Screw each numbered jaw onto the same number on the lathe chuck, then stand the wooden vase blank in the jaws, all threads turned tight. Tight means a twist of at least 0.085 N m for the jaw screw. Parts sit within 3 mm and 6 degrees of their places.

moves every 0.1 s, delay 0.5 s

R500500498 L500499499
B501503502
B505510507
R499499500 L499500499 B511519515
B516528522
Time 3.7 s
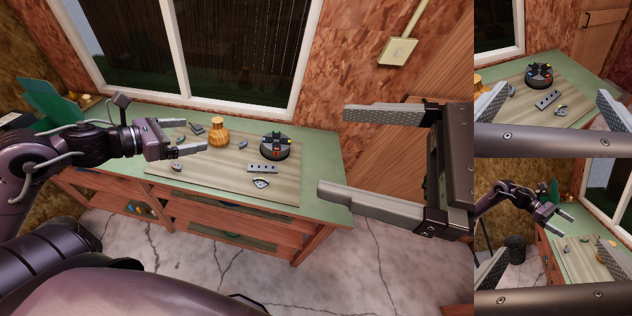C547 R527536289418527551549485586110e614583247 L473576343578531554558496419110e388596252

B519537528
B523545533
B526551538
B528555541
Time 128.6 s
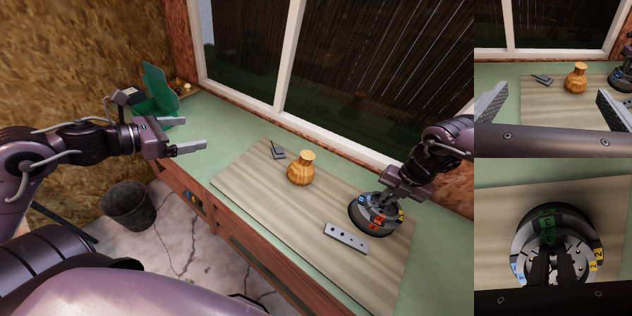C547 R620636328500600500563500423009e615542257 L473575343578531554558496419110e387595252

R500500499500557500500e497498504
R500499499499557500500
R500499500499557500500e497499504
R500499500500557500500
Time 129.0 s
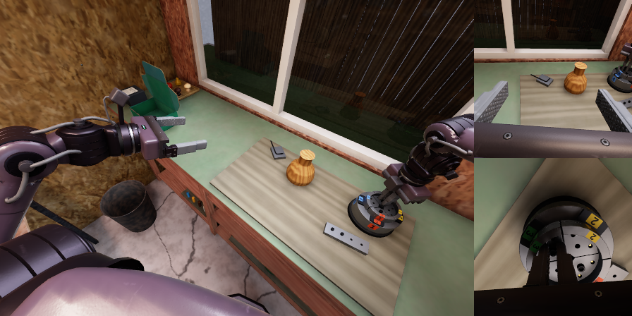C547 R620636328500600501495501400009e615545256 L473575343578531554558496419110e387595252

R500499500500558500500e498500503
R500500500500558500500e497498504
R500500500500557500500e497499504
R500499500500557499500e497500504
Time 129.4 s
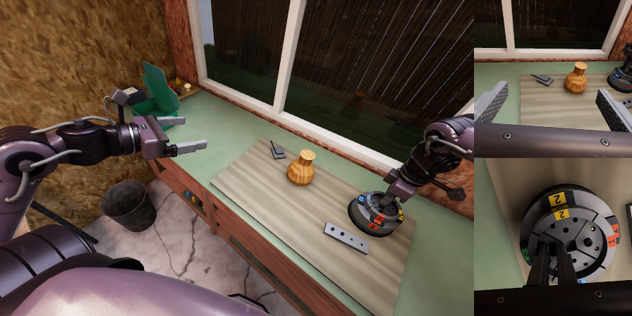C547 R620636328500600500414500448009e615545257 L473575343578531554558496419110e387595253

R501499500500553499500
R501499500500544500500e499504502
R501499500501530500500
R501499500501514499500
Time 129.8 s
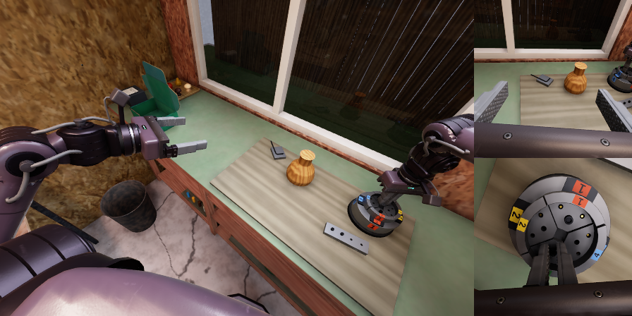C547 R620637328500600499403500522009e615545257 L473575343578531554558496419110e388595253

hold
hold
R501499500500500500510
R501499500500500500504
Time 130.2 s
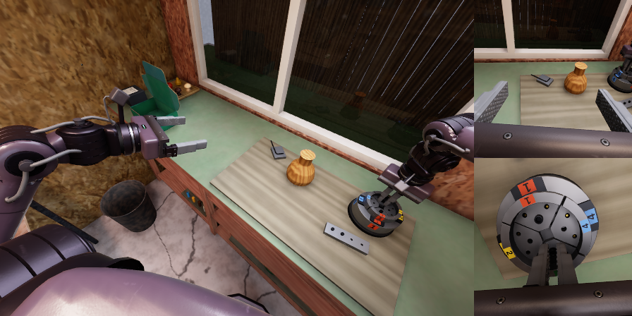C547 R620636328500600499445501583009e615546257 L473575343578531554558496419110e387595252

hold
hold
hold
hold
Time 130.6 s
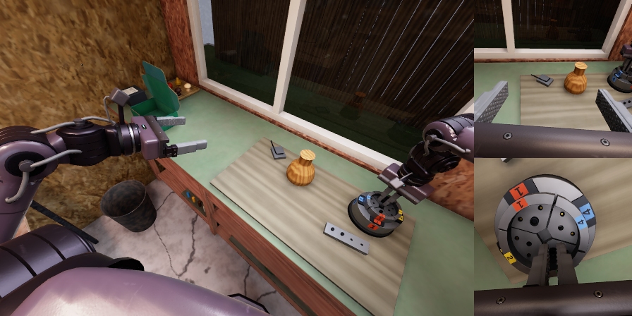C547 R620636328500600499448501586009e615546257 L473575343578531554558496419110e387595252

R500499498501498500500
R500495498501488500500
R500491498500476500504
R500490499500462500500
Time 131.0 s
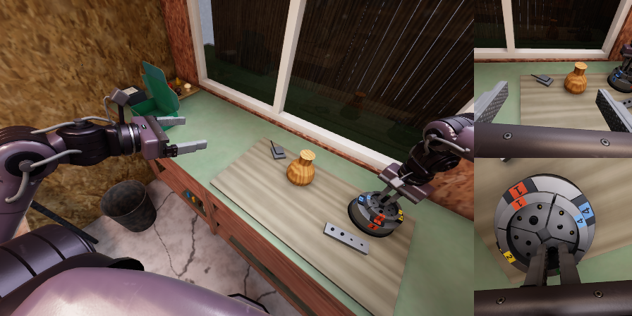C547 R620636328500600499448501586013e615547257 L473575343578531554558496419110e387595252

R499491499500451500500e496487503
R499494499500446500500e495485503
R500496498500445500500
R500498498500445500500
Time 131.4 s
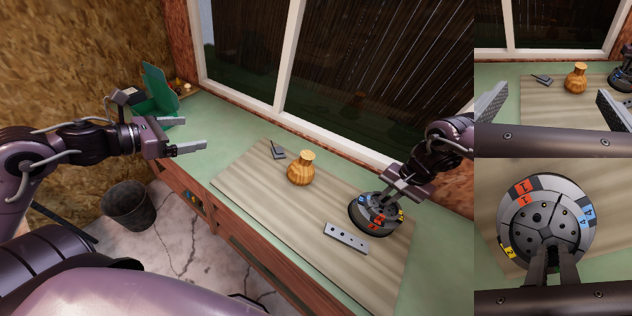C547 R620635328500600500438500578013e615546257 L473575343578531554558496419110e387595252

R500499499500444500500
R499500498500445500500
R499499498501445500500
R500499498501445500500e500500500
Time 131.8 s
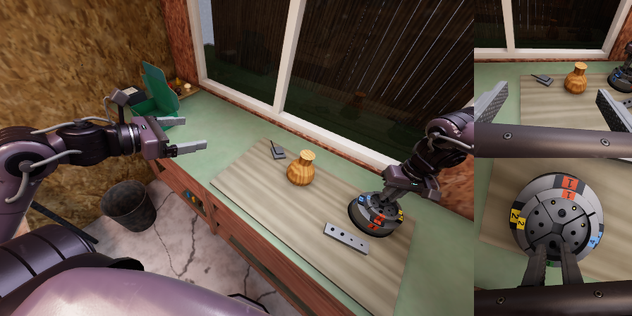C547 R620632327500600499400500506017e614539257 L473575343578531554558496419110e387595252

R500499498500445500500
R500500498500445500500e499501502
R499499499500444500500e501504500
R500501498500445500500
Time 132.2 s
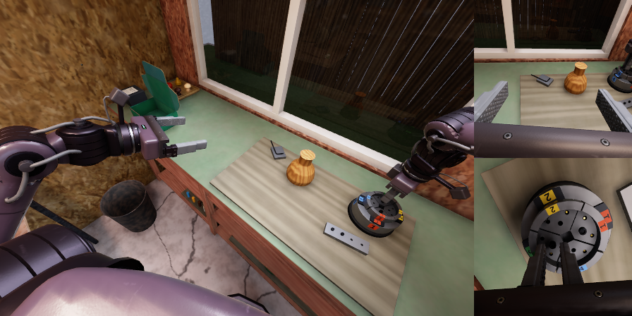C547 R620632327500600500423500437017e613537257 L473575343578531554558496419110e387595252

R500502498500448500500e499503502
R500505499500454500500
R501510500500461500500e499508504
R501509501501470500500e500508503
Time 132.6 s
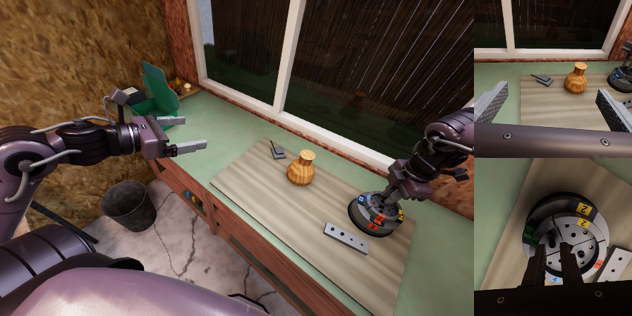C547 R620632327500600500507500400017e614536257 L473575343578531554558496419110e387595252

R501506500500478500483e499506503
R500502499500488500500e498504504
R499500499500496500500
hold
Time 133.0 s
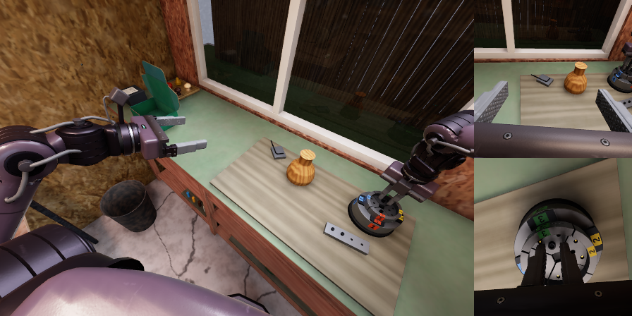C547 R620634327500600500565500424017e613537257 L473574343578531554558496419110e387595252

hold
hold
R500499499500502500500
R500499499501513500500
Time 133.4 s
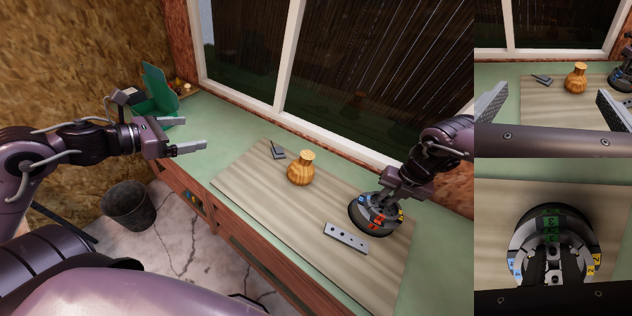C547 R620636328500600500583500445017e613539258 L473575343578531554558496419110e387595252

R500499499501527500500
R500499499500542500500
R500499499500552500500
R500499499500556500500
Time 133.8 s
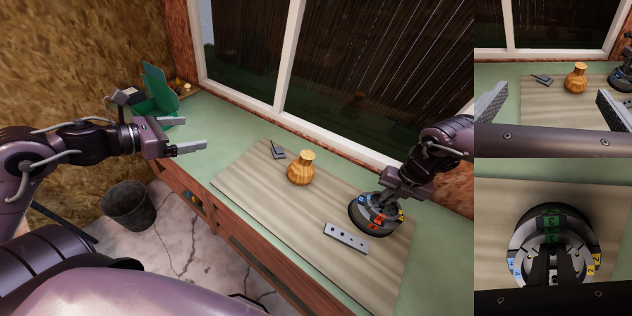C547 R620636328500600500583500444008e613539258 L473575343578531554558496419110e387595252

R500499499500557500500
R500499499500557500500e499504502
R500499499500557500500e498500503
R500499499500557500500e498500503
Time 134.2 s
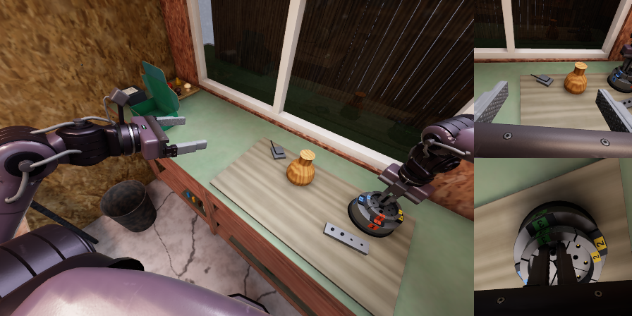C547 R620636328500600500537500407008e615543257 L473575343578531554558496419110e387595252

R500499499500557500500e498501503
R500499499500558500500e497499504
R500499499500557500500e497499504
R500499500500557500500e498501503
